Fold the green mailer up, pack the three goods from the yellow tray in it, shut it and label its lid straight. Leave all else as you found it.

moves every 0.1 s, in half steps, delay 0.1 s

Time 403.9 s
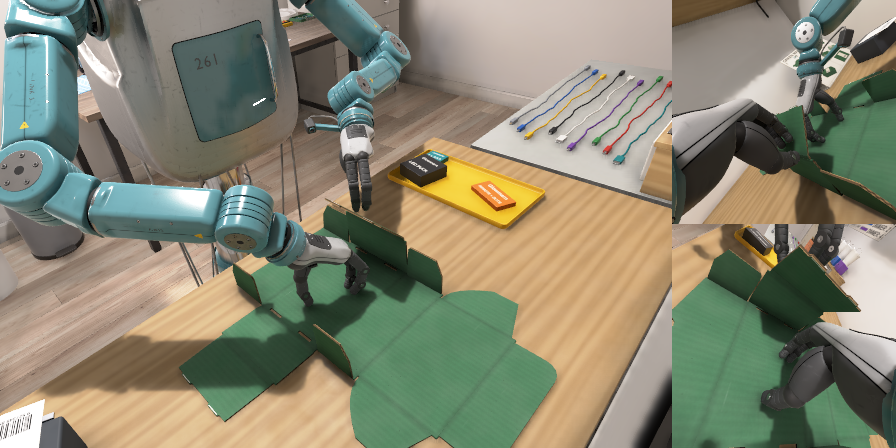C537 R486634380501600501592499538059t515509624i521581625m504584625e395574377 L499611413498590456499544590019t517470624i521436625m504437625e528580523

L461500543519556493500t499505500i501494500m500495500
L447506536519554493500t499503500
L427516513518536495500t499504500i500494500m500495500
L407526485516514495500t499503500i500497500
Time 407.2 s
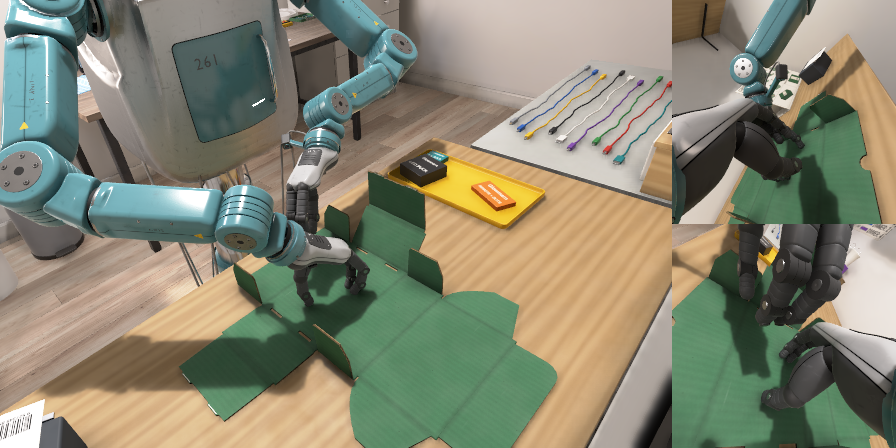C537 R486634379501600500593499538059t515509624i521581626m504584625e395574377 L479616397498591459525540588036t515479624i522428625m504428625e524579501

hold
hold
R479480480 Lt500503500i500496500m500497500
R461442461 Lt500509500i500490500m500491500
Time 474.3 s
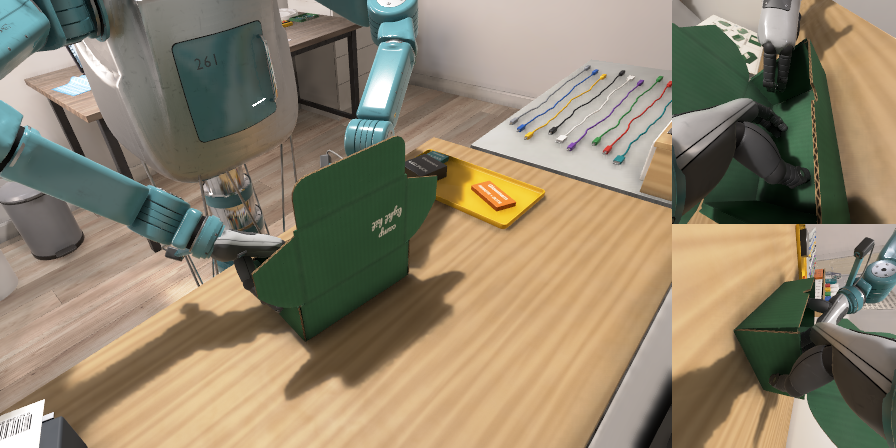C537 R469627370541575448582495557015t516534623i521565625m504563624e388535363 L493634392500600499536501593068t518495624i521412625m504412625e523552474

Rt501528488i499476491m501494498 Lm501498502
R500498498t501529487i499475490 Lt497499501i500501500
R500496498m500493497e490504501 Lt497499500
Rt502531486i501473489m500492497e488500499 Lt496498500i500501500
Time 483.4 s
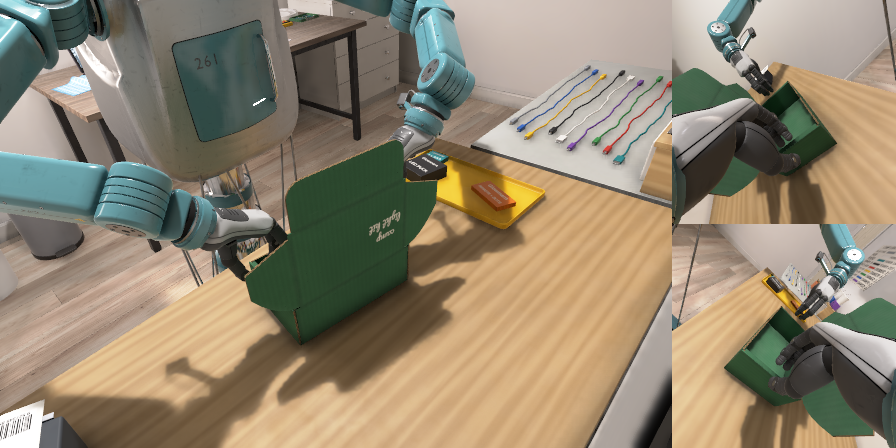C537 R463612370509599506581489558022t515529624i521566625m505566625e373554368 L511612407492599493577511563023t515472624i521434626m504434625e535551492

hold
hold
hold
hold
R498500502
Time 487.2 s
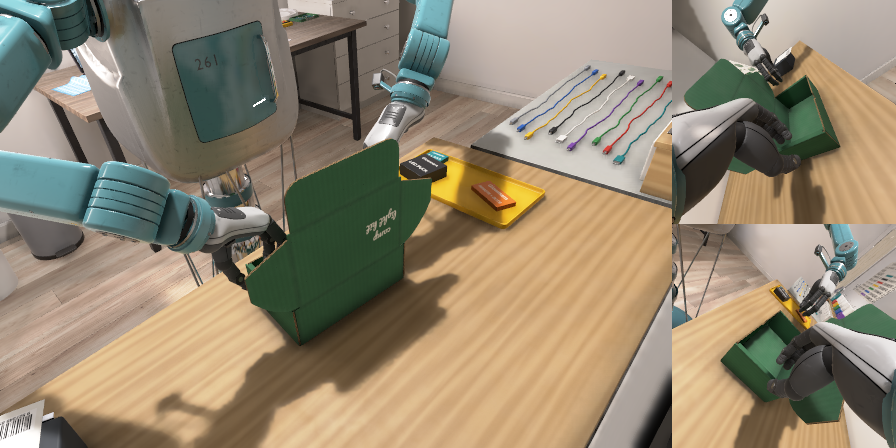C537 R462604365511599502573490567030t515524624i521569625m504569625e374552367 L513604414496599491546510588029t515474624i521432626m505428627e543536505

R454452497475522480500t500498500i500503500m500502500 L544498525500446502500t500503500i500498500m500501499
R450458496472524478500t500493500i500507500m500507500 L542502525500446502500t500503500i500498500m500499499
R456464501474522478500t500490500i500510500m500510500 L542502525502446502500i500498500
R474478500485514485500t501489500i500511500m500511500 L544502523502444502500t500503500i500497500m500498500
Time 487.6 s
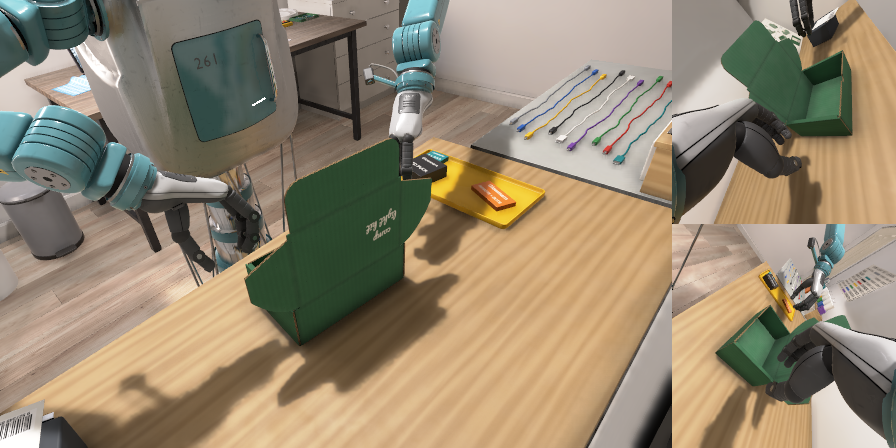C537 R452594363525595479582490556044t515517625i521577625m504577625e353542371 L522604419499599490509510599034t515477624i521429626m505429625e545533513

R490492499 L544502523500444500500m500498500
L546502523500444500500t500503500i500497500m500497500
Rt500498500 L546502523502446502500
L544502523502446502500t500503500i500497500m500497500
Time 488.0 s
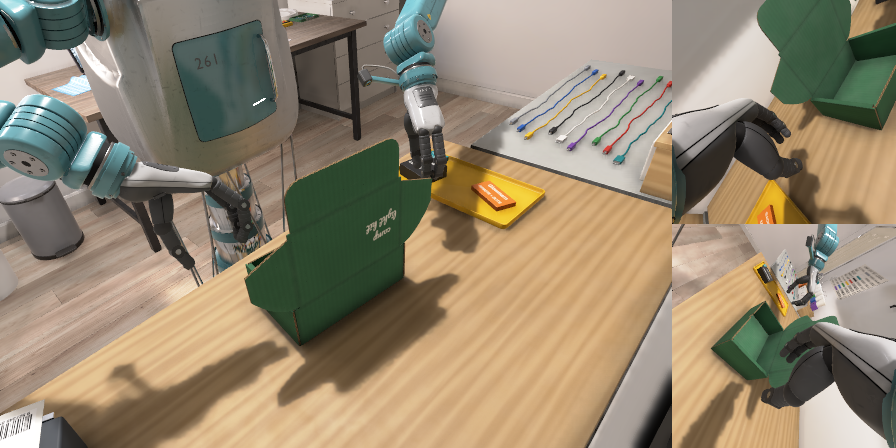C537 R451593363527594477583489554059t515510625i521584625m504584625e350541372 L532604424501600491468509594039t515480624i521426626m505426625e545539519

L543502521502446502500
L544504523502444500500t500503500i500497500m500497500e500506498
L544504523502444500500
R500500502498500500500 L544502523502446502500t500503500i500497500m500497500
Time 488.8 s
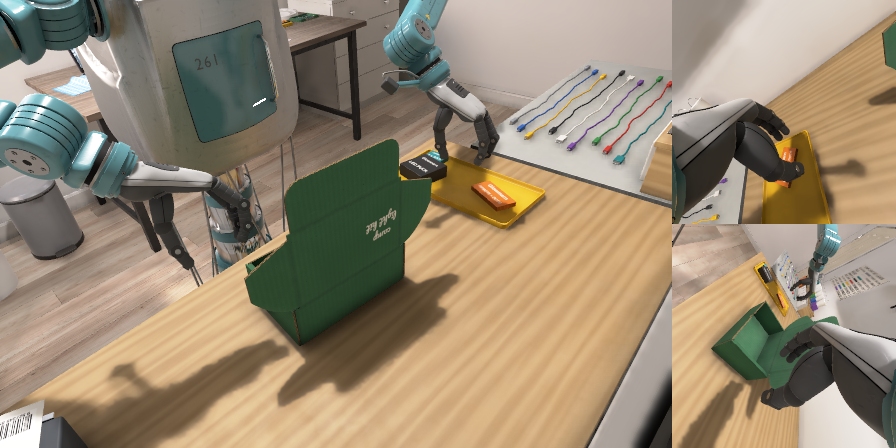C537 R451593363527593477583489554060t515509625i521584625m504584625e350541372 L552605435503600495409505542051t515486624i521420626m504420625e544542517

L544502523502446502500
L544502523504446502500t500504500i500497500m500497500
L546502523504446502500t500503500i500498500
L544506523502446504500t500503500i500497500m500497500
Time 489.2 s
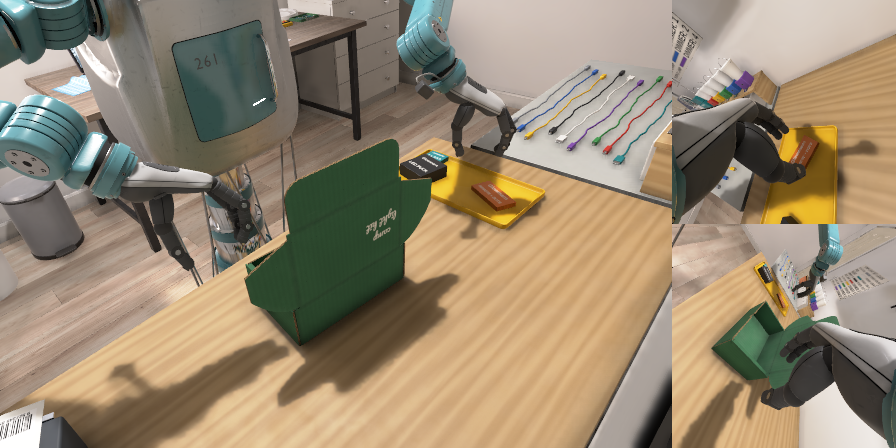C537 R451593363527593477583490554060t515509625i521584625m504584625e350541372 L561605440503600498400503502057t515489624i521417626m504417625e544544513

L543516521502448504500t500502500e494506475
L537548519502458502500t500502500i500498500m500498500e490520469
L527570514502468502500t500502500e488532475
L513554509
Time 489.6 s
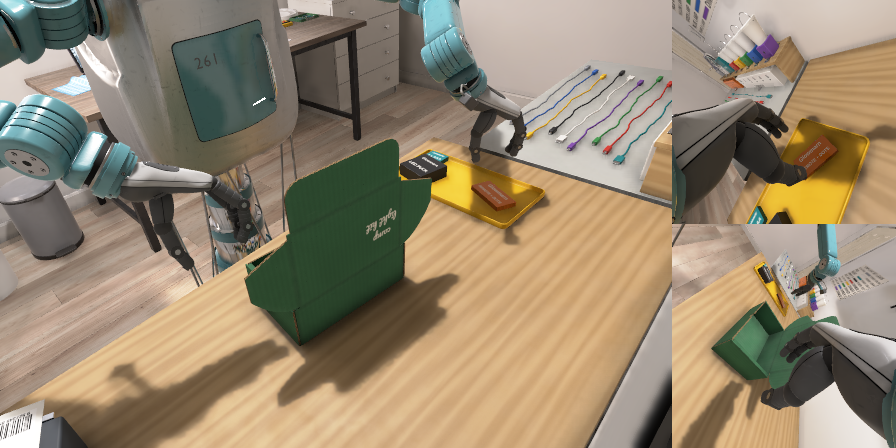C537 R451593363527593477583490554060t515509625i521584625m504584625e350541372 L569614444500600500405500470062t515491624i521415626m504415625e542548507

L506520502500494500500
hold
hold
hold
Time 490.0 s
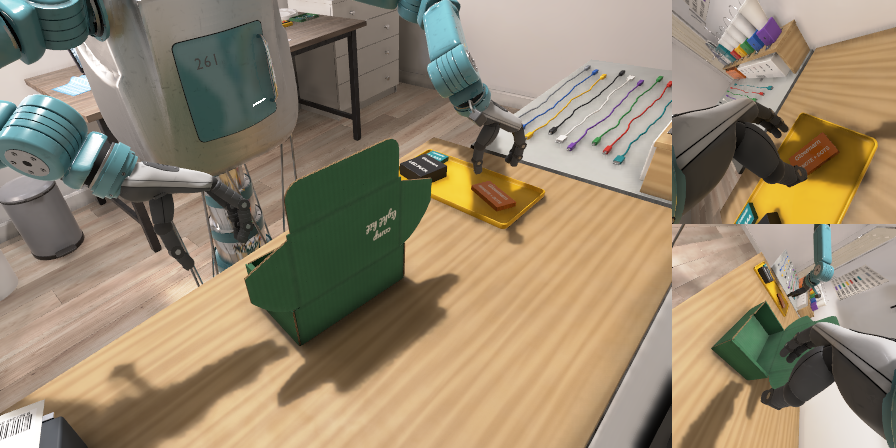C537 R451593363527593477583489554060t515509625i521584625m504584625e350541372 L570617444500600500405500468063t515492624i521415626m504414625e541549507

hold
L500524498
L502546498
L504556496
L504554496
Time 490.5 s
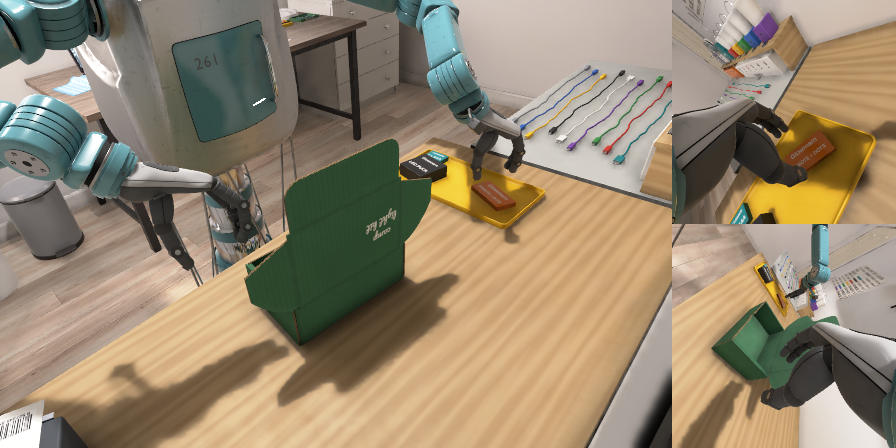C537 R451593363527593477583489554060t515509625i521584625m504584625e350541372 L570623444500600500405500468063t515492624i521415626m504414625e540553505

L502548498
L500540500
L500524500
L500508500
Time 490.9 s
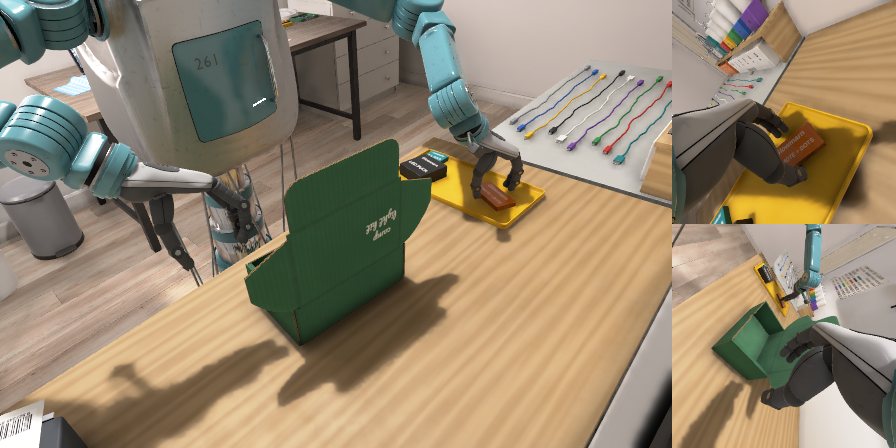C537 R451593363527593477583490554060t515509625i521584625m504584625e350541372 L570633444499600500405500468063t515492624i521415626m504414625e537558503

hold
Lt500496500i500502500m500503500
L500500500t500491500i500508500m500508500
Lt500487500i500511500m500512500
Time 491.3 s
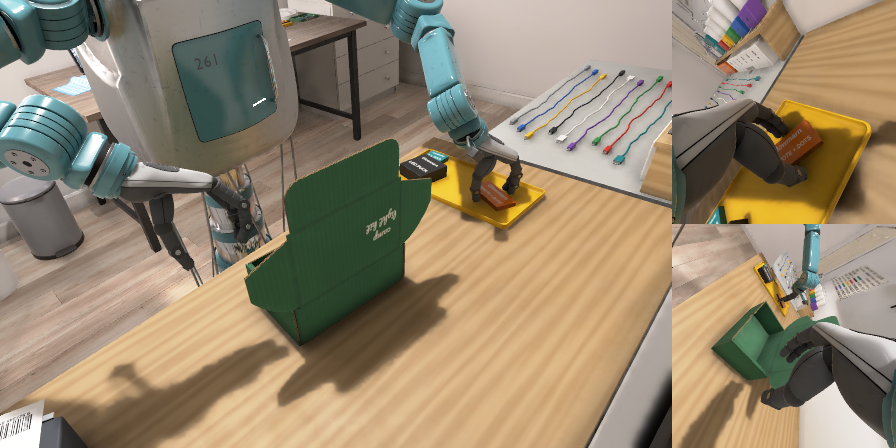C537 R451593363527593477583489554060t515509625i521584625m504584625e350541372 L570633444500600500405500468060t515491624i521416626m504416625e537558503

Lt500488500i500512500m500512500
Lt500498500i500502500m500501500
Lt500494499i500503499m500501499
Lt501488497i499506498m500502498
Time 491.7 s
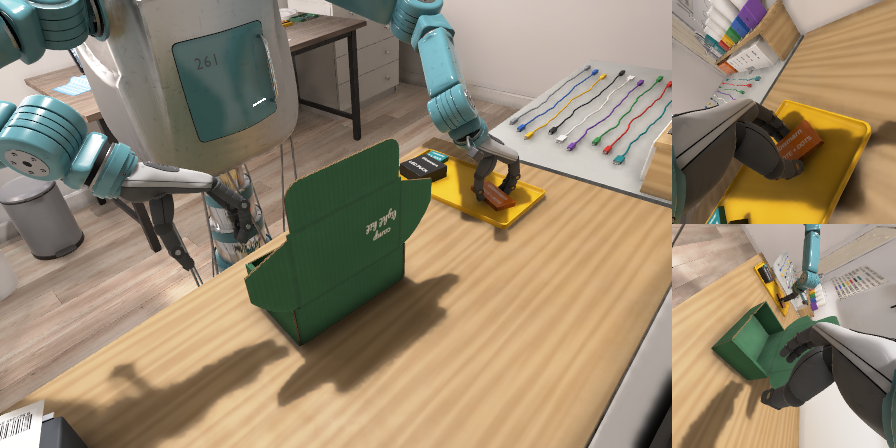C537 R451593363527593477583489554060t515509625i521584625m504584625e350541372 L570633443500600500405500468043t515482624i521424626m504424625e537558503

Lt501485497i499509498m500505498
Lt501485498i499510499m500507499
Li500510498
hold
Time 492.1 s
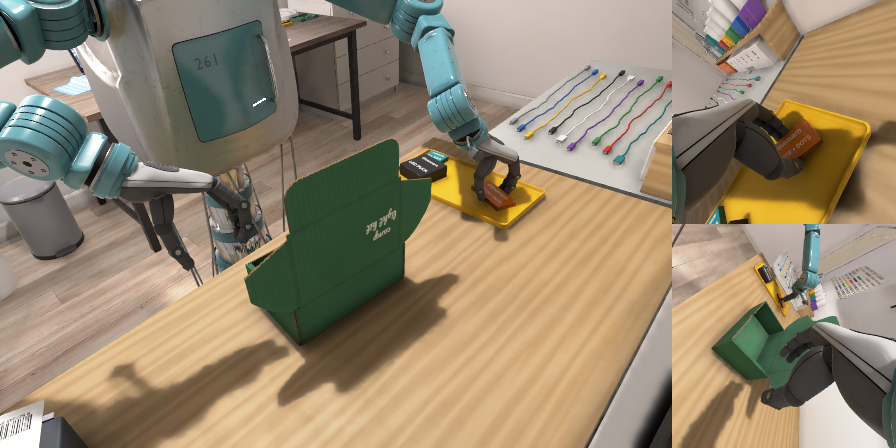C537 R451593363527593477583489554060t515509625i521584625m504584625e350541372 L570633443500600500405500468040t515480624i521425625m504425625e537558503

Lt501485497i500510498
hold
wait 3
L500496500
L500478500e508482503
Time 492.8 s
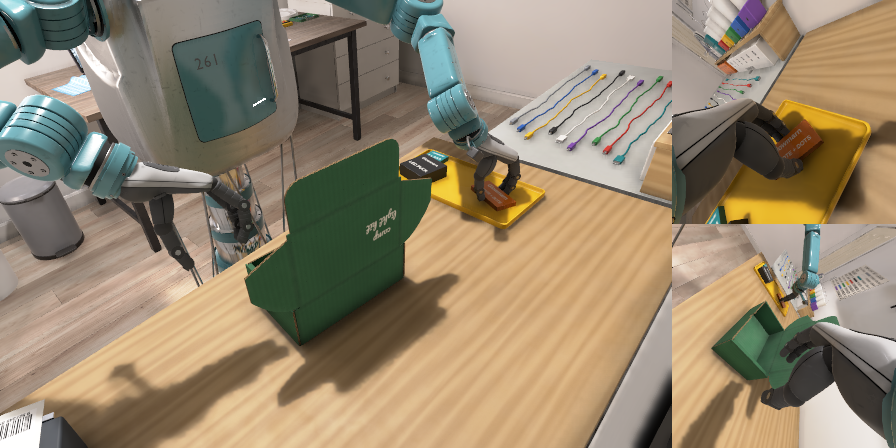C537 R451593363527593477583489554060t515509625i521584625m504584625e350541372 L570633443500600500405500468040t515480624i521426625m504425625e537558503

L500458500
L500448500
L500452500
L500470500
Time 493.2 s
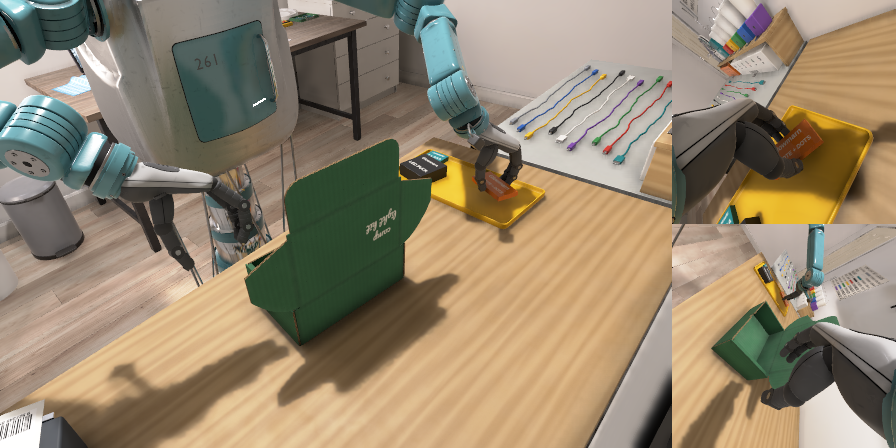C537 R451593363527593477583489554060t515509625i521584625m504584625e350541372 L570624444500600500405500468040t515480624i521426625m504425625e540552505

hold
hold
hold
L490468493500514500500
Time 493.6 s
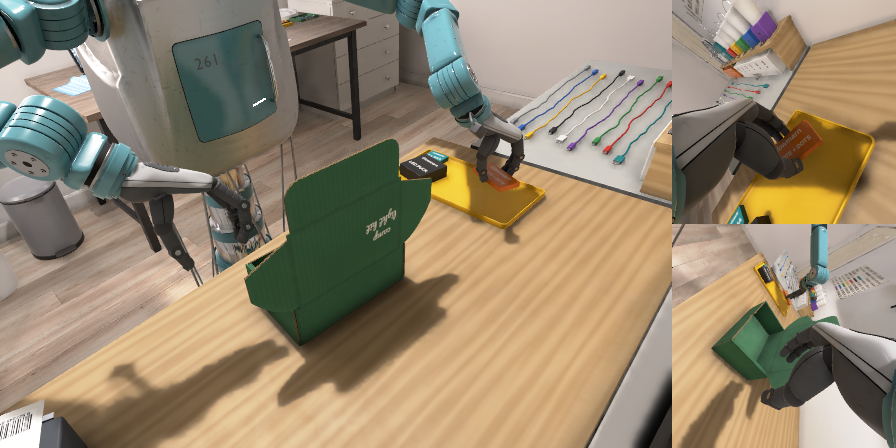C537 R451593363527593477583489554060t515509625i521584625m504584625e350541372 L570622443500600500405500468040t515480624i521426625m504425625e540552505

L481440487500530500500
L473448482500542500500
L467478480500550500500e510478525
L464492477500554500500
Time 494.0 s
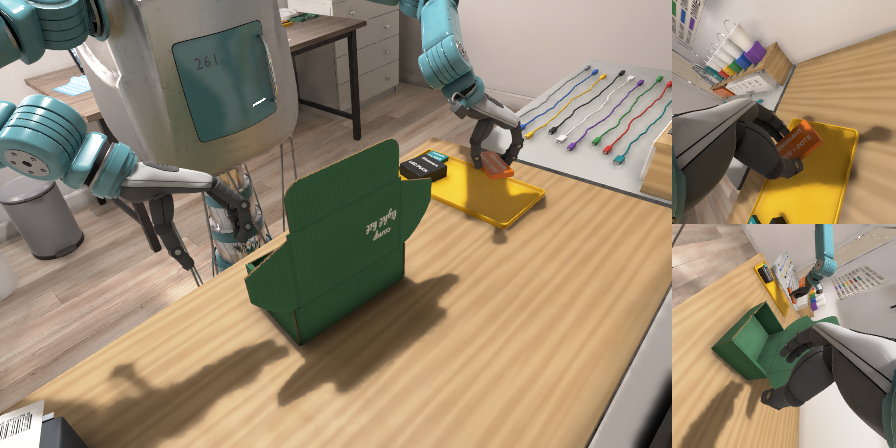C537 R451593363527593477583489554060t515509625i521584625m504584625e350541372 L565613440500600500400500496040t515480624i521426625m504425625e543547510

L464496477500554500500
L464496477500552500500
L466496477500552500500
L466496477500552502500
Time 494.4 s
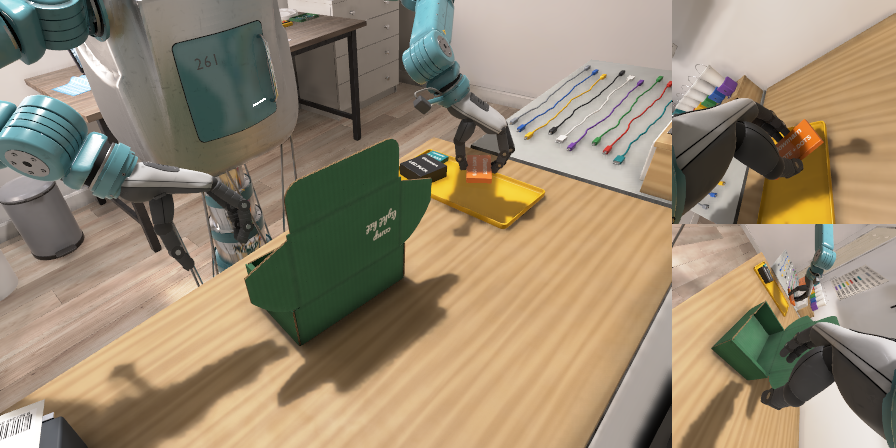C537 R451593363527593477583489554060t515509625i521584625m504584625e350541372 L557612435501600500406501535040t515480624i521426625m504425625e544545514

L466498477500554502500t500485497i500509499e503488514
L464498477500554500500e503486510
R500500500 L464496477500552500500e503488508
L466496477500552502500e502492504
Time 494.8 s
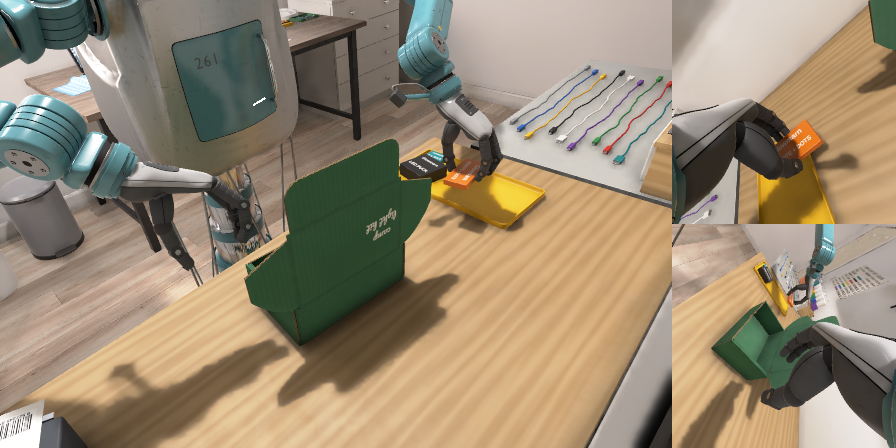C537 R451593363527593477583489554060t515509625i521584625m504584625e350541372 L549611430501600501427500569040t515480624i521426625m504425625e544543517

L466496475498552502500e502490504
L466498477498552500500
L464496477500554500500
L464496477500554502500
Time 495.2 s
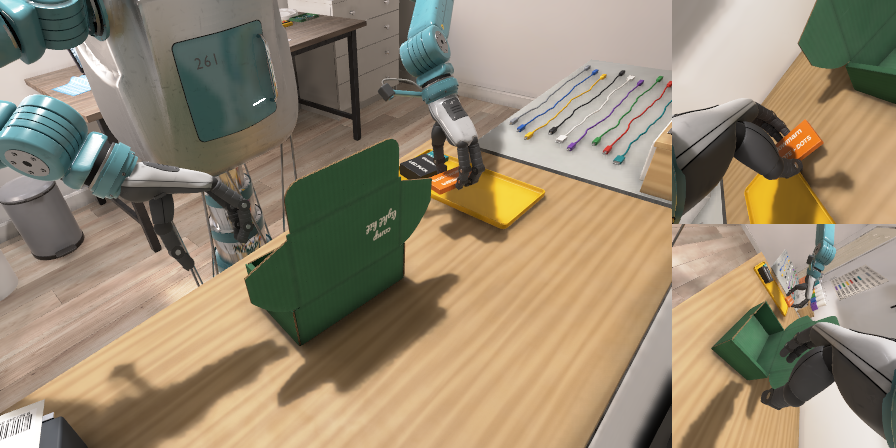C537 R451593363527593477583489554060t515509625i521584625m504584625e350541372 L542610425501600500459500591040t515480624i521426625m504425625e545541516

L464498477500552502500
L466496477500552500500
L466496477500554500500
L466496477500554500500
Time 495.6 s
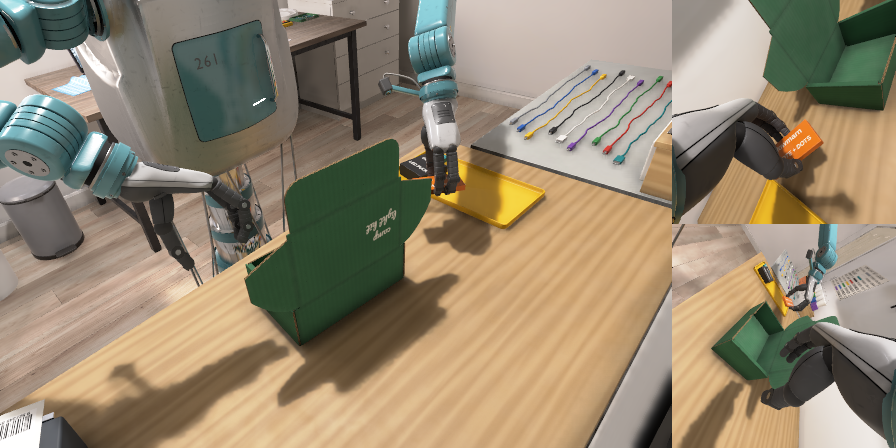C537 R451593363527593477583490554060t515509625i521584625m504584625e350541372 L534610420500600500498500600040t515480624i521426625m504425625e544538512

L466496477500554500500
L466498477500554500500
L464498477500554500500
L464496477500554500500e487518459
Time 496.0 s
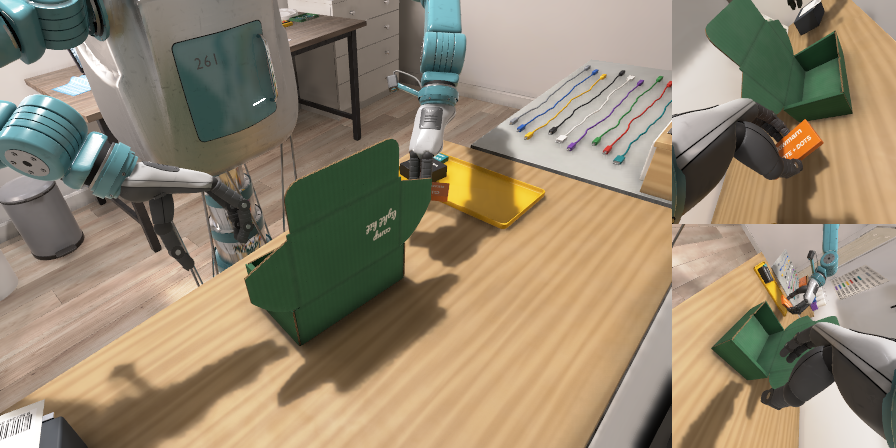C537 R451593363527593477583490554060t515509625i521584625m504584625e350541372 L527609415500600500536500593040t515480624i521426625m504425625e543540505

L462496475500554500500e483518455
L456496471500554500500e478520446
L449500464500552500500e469520434
L430504449500542500500e459516425
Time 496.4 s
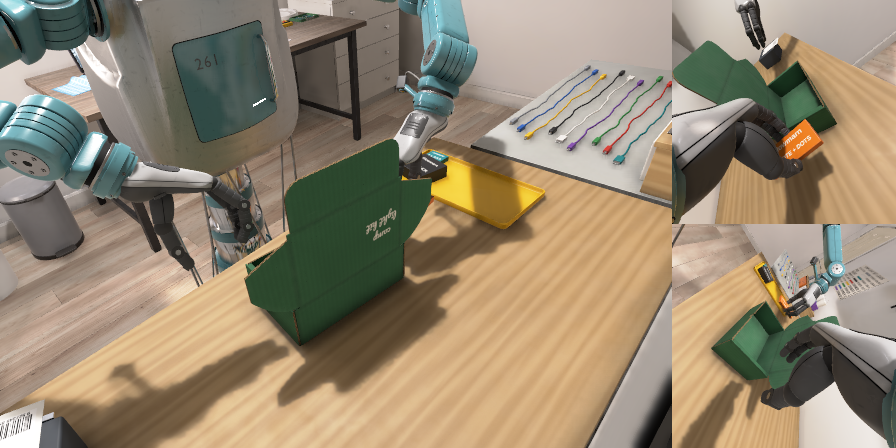C537 R451593363527593477583490554060t515509625i521584625m504584625e350541372 L517609409500600500569500572040t515480624i521426625m504425625e538544493

L411508431500530500500e446514412
L399512422500516500500e436514411
L403512425e436510421
L439508453
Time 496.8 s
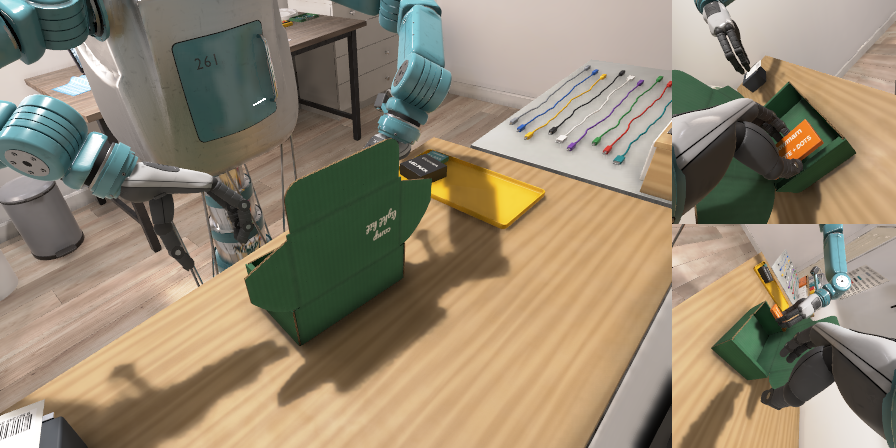C537 R451593363527593477583490554060t515509625i521584625m504584625e350541372 L497611394499600500579500561040t515480624i521426625m504425625e525547475

L479502484
hold
hold
hold
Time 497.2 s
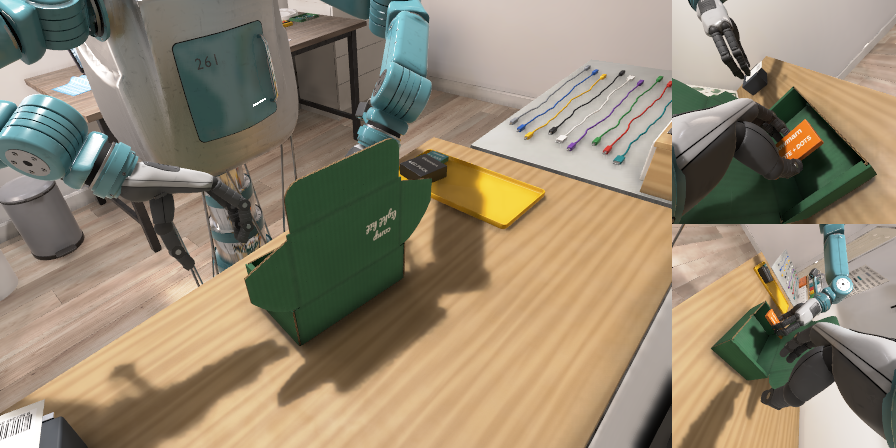C537 R451593363527593477583490554060t515509625i521584625m504584625e350541372 L495611392500600500579500562040t515480624i521426625m504425625e523547473

hold
L500536500
L500572500
L500586500
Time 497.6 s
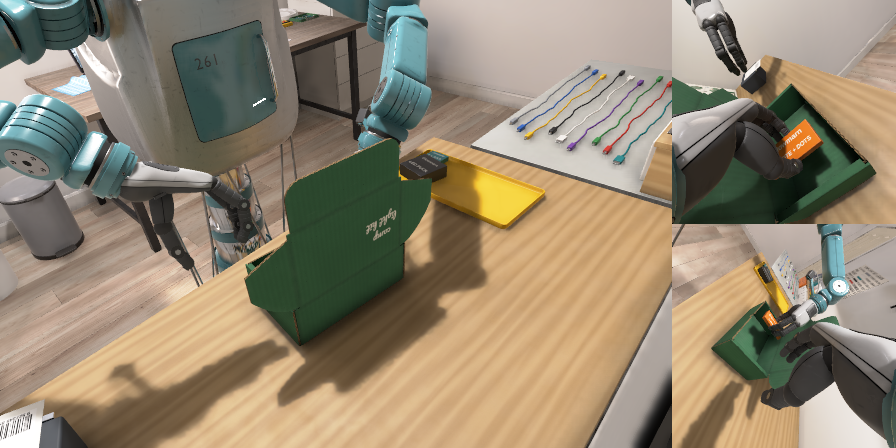C537 R451593363527593477583490554060t515509625i521584625m504584625e350541372 L494619392500600500579500562040t515480624i521426625m504425625e521552472

L502580498
L500564500
L498544500
L500522500
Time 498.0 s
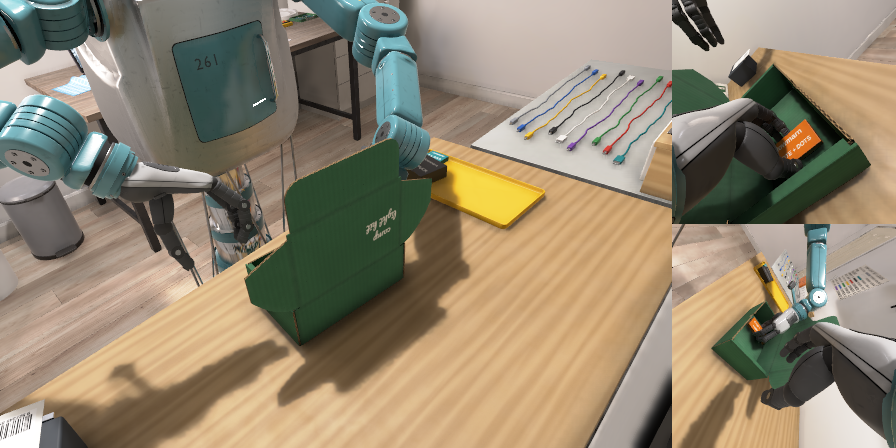C537 R451593363527593477583490554060t515509625i521584625m504584625e350541372 L494632392499600500579500562040t515480624i521426625m504425625e514560471

L500508500t501489498i499507499m500504499
Lt500496500i500502500m500501500
Lt500501500i500499500m500499500
Lt500501500i500499500m500499500
Lt500502500i500498500m500498500
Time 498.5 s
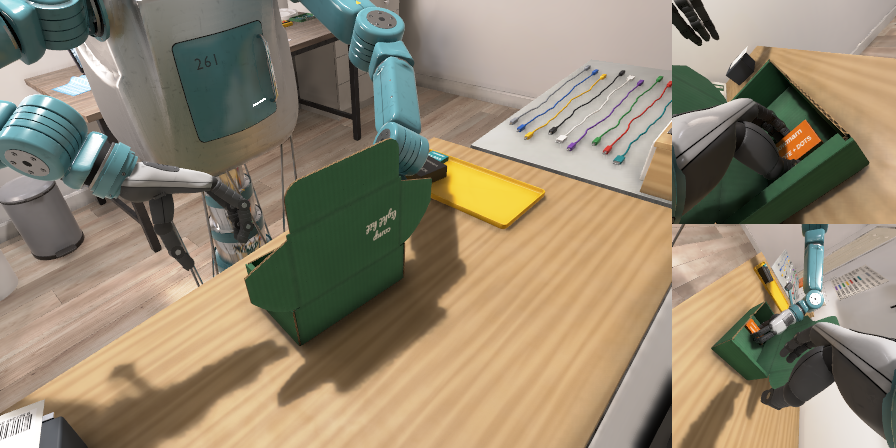C537 R451593363527593477583489554060t515509625i521584625m504584625e350541372 L494633392500600500579500562045t515483625i521423626m504423626e514561471

Lt500502500i500498500m500498500
Lt500505500i500496500m500496500
Lt500504500m500497500
Lt500502500i500498500
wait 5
L500446500e530462506
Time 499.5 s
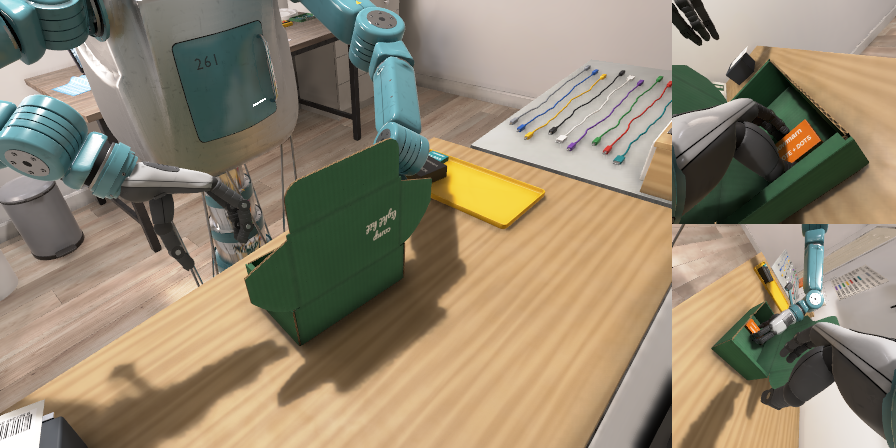C537 R451593363527593477583489554060t515509625i521584625m504584625e350541372 L495633392500600500579500562051t515486625i521420626m504420626e514561471

L502394502
L509376513500494500500
L518390529500484500500t501501500i500499500m500499500
L536428561500470500500e579432576
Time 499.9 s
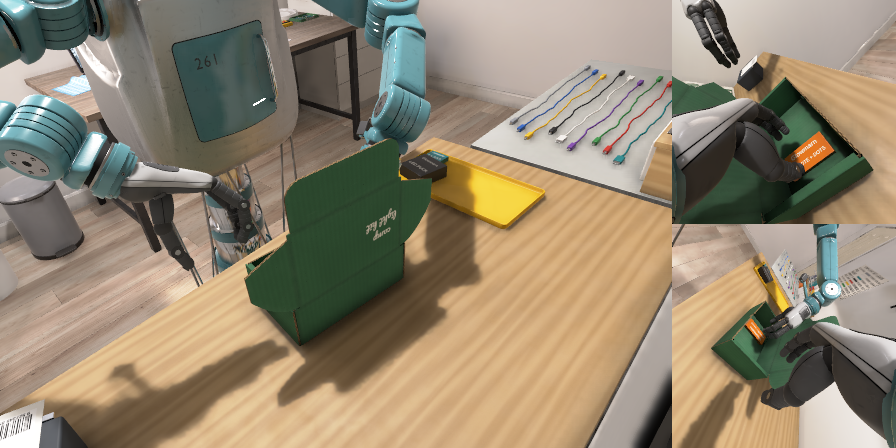C537 R451593363527593477583489554060t515509625i521584625m504584625e350541372 L496613394500600500577500564051t515486625i521420626m504420626e527547477

L550468588500456500500t500502500i500498500m500498500
L557492602502450502500m500499500
L555496602502448502500t500502500i500498500m500498500
L553500602502448502500m500499500
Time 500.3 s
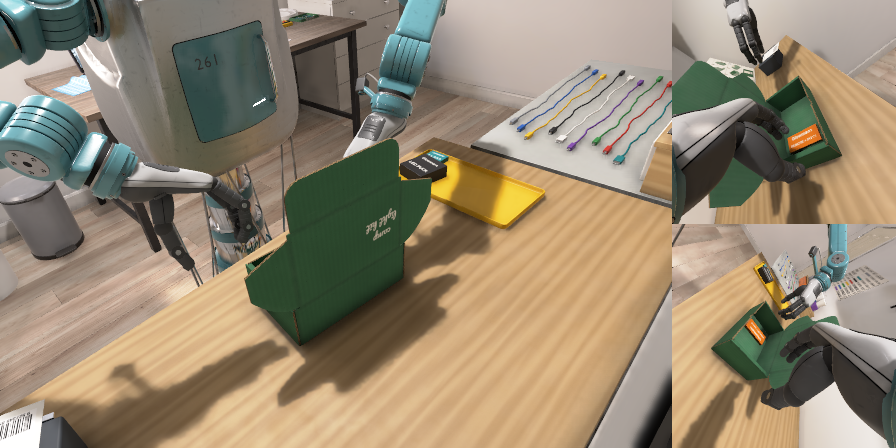C537 R451593363527593477583489555060t515509625i521584625m504584625e350541372 L507606412501600500552500585055t515488625i521418626m504418626e541535500

L553500602500448502500t500502500i500498500m500498500
L555500600500448502500
L555498600502448502500t500502500
L557500600502448500500i500499500m500499500e497504616
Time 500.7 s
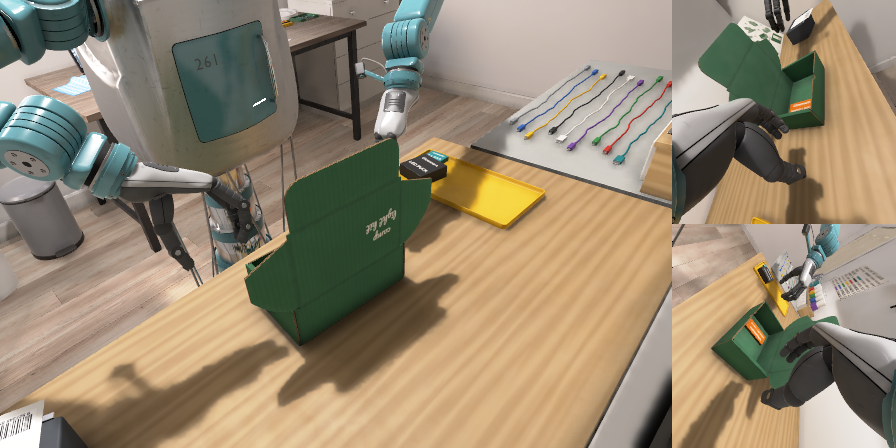C537 R451593363527593477583489554060t515509625i521584625m504584625e350541372 L518606434500600499516501599058t515490625i521417626m504416626e546533525

L557500600502450500500t500502500i500498500m500498500
L557500600500450500500
L557500600500448500500t500502500i500498500m500498500
L557500600502448500500
